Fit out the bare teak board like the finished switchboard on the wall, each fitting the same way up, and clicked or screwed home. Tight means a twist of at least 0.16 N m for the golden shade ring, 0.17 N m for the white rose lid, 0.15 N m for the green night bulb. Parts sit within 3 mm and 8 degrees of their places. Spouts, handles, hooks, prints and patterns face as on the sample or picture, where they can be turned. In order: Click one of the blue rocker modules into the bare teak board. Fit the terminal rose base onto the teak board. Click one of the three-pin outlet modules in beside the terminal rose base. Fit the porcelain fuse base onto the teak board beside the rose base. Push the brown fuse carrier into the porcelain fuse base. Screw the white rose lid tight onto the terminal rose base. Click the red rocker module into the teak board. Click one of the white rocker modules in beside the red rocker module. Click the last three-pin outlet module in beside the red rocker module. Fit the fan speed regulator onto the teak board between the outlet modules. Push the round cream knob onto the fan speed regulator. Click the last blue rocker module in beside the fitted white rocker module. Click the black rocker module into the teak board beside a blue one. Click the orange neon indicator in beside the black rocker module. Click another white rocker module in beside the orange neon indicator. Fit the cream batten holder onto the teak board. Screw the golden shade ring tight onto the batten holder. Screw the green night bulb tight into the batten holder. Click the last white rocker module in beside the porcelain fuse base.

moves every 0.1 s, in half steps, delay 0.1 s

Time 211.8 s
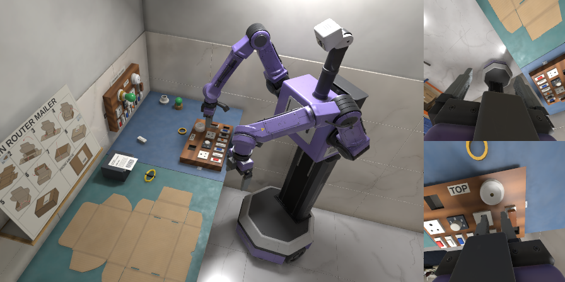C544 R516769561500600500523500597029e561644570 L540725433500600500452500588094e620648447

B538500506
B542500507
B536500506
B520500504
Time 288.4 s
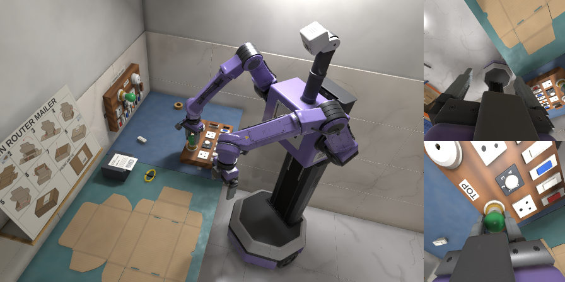C544 R495769527500600500577500436043e550650534 L526725422500600500450500587094e606648438

hold
hold
R500498500500518500500
R500498500500532500500
R500498500500540500500
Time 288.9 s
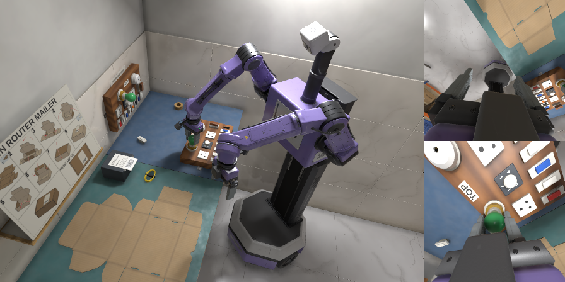C544 R495769527500600500576500435043e550651533 L526725422500600500450500587094e606648438

R500498500500536500500
R499498502500526500500
hold
hold
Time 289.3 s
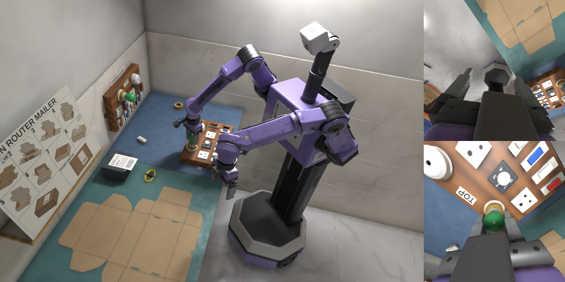C544 R495769527500600500562500422043e551651531 L526725422500600500450500587094e606648438

hold
hold
R500498500500504500510
hold
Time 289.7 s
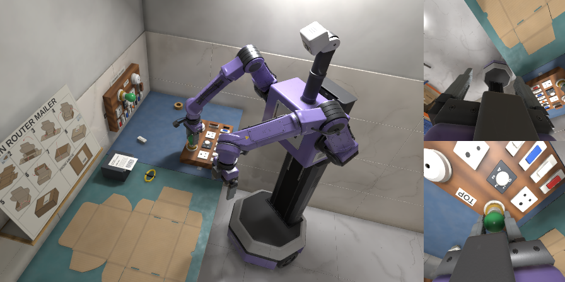C544 R495769527500600500560500420043e551651531 L526725422500600500450500587094e606648438

R500500500
hold
hold
hold
hold
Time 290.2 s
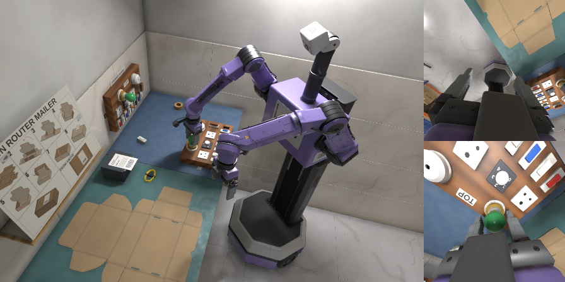C544 R495769527500600500559500419053e551651531 L526725422500600500450500587094e606648438

hold
R502502501
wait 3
R500500500500460500500
R500500500500420500500
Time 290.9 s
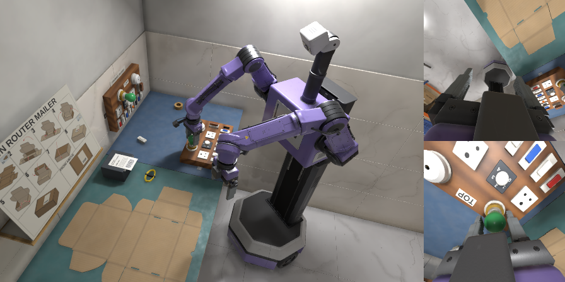C544 R495769527500600500559500419053e551651531 L526725422500600500450500587094e606648438

R500500500500386500500e478484549
R500498500500374500500
R501498498498370499500
R500496500498376499500
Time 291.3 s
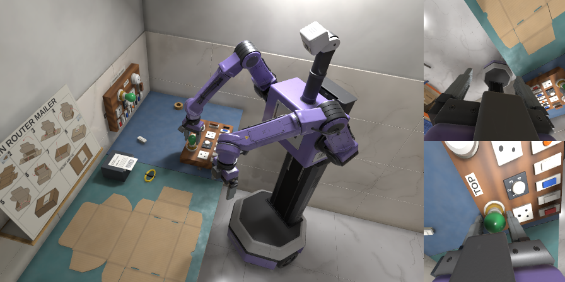C544 R495769527500600501594500466053e548650537 L526725422500600500450500587094e606648438

R500488500498410499500
R500472500499450502500
R500450500
R498432499500494500491
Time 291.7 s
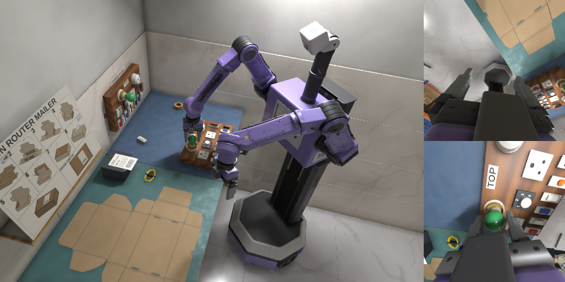C544 R495767527500600500599500513053e546648544 L526725422500600500450500587094e606648438

R485438504502494501500
R466454509504488500500
R433478519506476501500
R402490525508466501500
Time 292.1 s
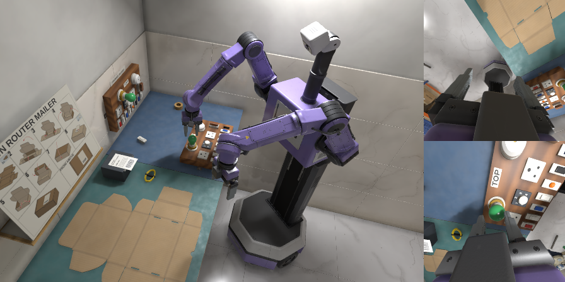C544 R493758528499600501598500517044e550644546 L526725422500600500450500587094e606648438

R382498531510458502500
R371500535509456504500
R367500536511454505500
R365500535510452507500
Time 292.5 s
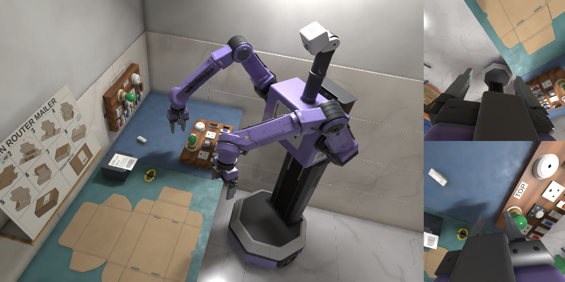C544 R476756532498600505593500537044e541650548 L526725422500600500450500587094e606648438

R365502535509452508500
R365504535509452508500
R363514534509452508500
R363528534509452510500
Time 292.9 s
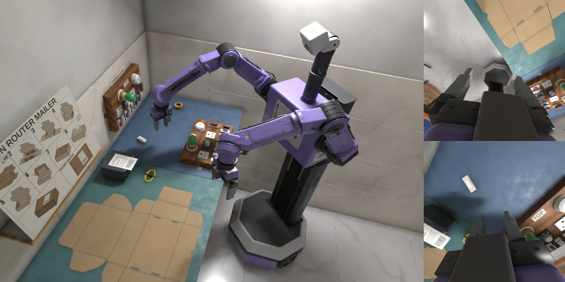C544 R452757538493599510578500563044e529660551 L526725422500600500450500587094e606648438

R373548530507456509500
R388566527505460509500
R417580520503472508500
R447586512502482505500
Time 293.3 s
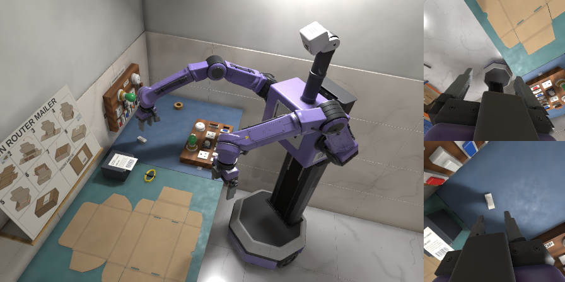C544 R432764543486598511561499580044e517677553 L526725422500600500450500587094e606648438

R474582504
R491574500
R498556499
R499538497
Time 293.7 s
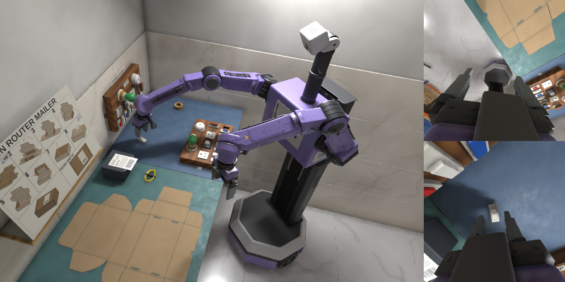C544 R428776544485598511556499583044e513691553 L526725422500600500450500587094e606648438

R501520498
R501510498
hold
hold
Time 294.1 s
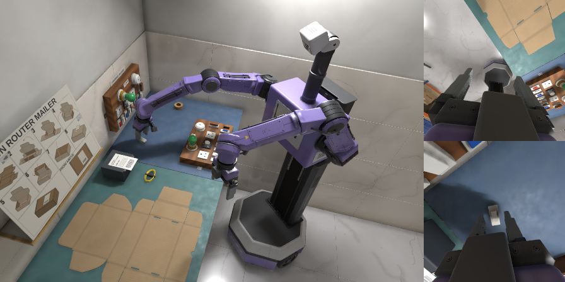C544 R427781544484598511556500583044e512694553 L526725422500600500450500587094e606648438

R500500500
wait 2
R500504500
R500508500
R500518500
R498524499
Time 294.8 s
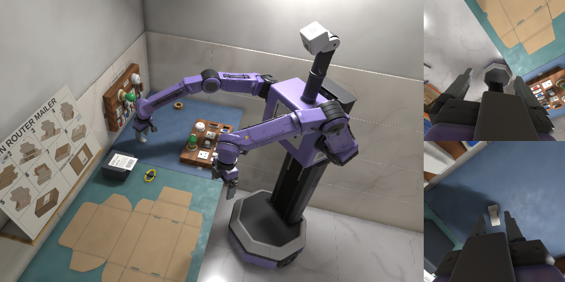C544 R427781544484598511556500583044e512695553 L526725422500600500450500587094e606648438

R500526500
R500520500
R500512500
hold
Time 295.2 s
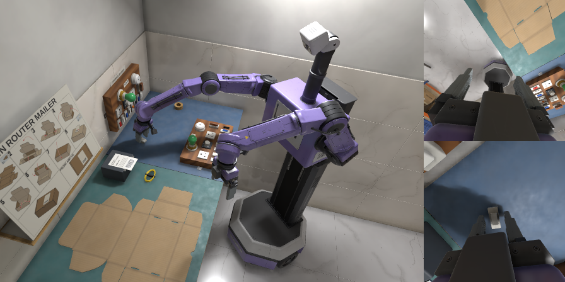C544 R427785544484598511556500583044e512698553 L526725422500600500450500587094e606648438

hold
hold
R500500500500500500460
R500498500500500500460
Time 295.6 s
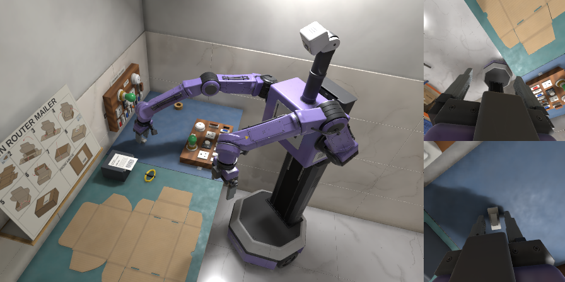C544 R427786544484598511556500583044e512699553 L526725422500600500450500587094e606648438

R500498500500500500465
hold
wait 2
R501490498
R504476495
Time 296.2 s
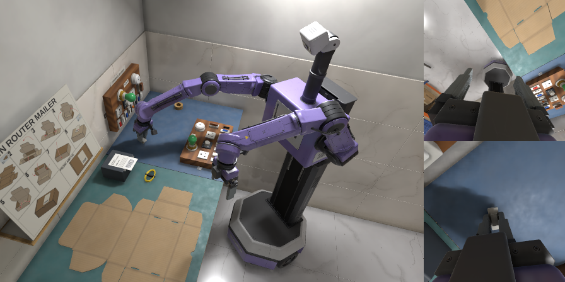C544 R427786544484598511556500583021e512699553 L526725422500600500450500587094e606648438

R512450481
R522428464
R536412437
R550408415e535408469
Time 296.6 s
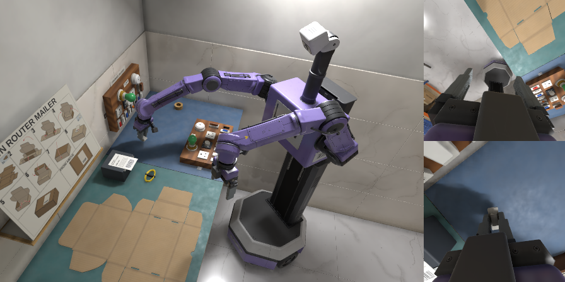C544 R428780542484598511556500583021e513692552 L526725422500600500450500587094e606648438

R560422402
R563440395
R567464392
R565482391500500500500
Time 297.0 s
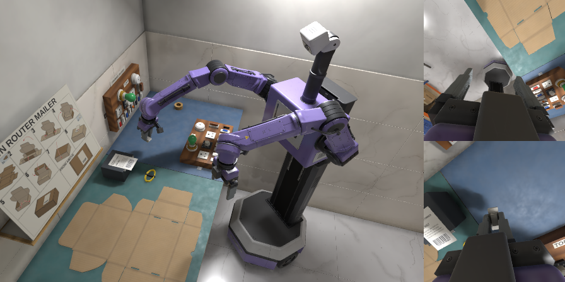C544 R438766525483598511556500583021e519679546 L526725422500600500450500587094e606648438

R565494391
R565500391
R565500391
R565500391
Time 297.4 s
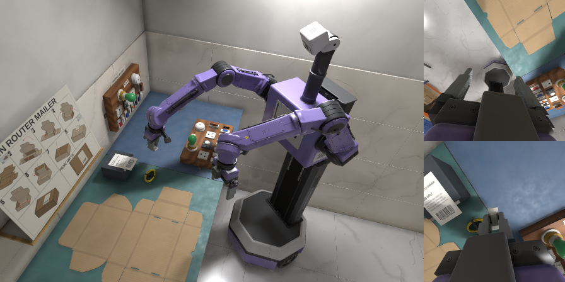C544 R449765508483598511556500583021e525674537 L526725422500600500450500587094e606648438

R565500391
R565500391
R565500391
R564500393
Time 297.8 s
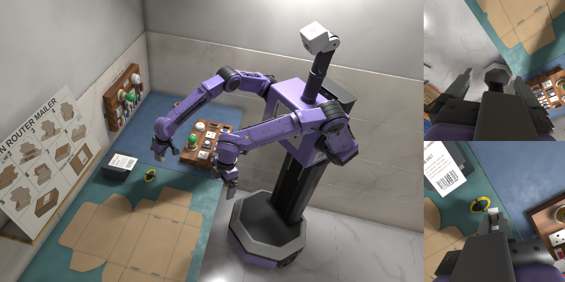C544 R459765490483598511556500583021e530674527 L526725422500600500450500587094e606648438

R563500396
R559500404e520522463
R547500422e510522476
R533500445e503516488
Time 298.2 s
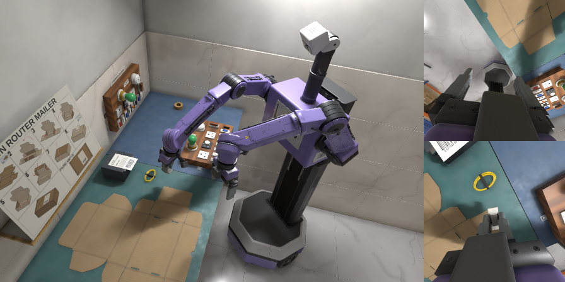C544 R469765474483598511556500583021e536677519 L526725422500600500450500587094e606648438

R518500469
hold
hold
hold
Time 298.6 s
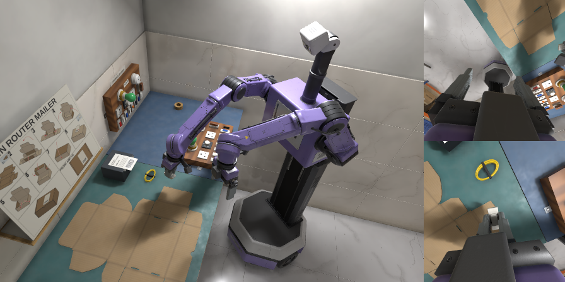C544 R472765468484598511556500583021e536679518 L526725422500600500450500587094e606648438

hold
B500500498
B500500491
B500500479
B500500467
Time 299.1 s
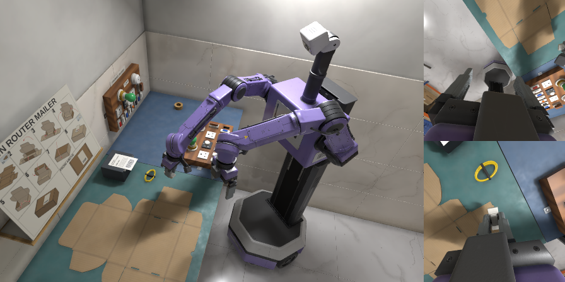C544 R472765470484598511557500582021e536679518 L525725423500600500451500587094e605648438

R498500504 L498500505 B500500457
R498500505 B500500448
R500498504500502500500 L498500504 B500500440
B500500432
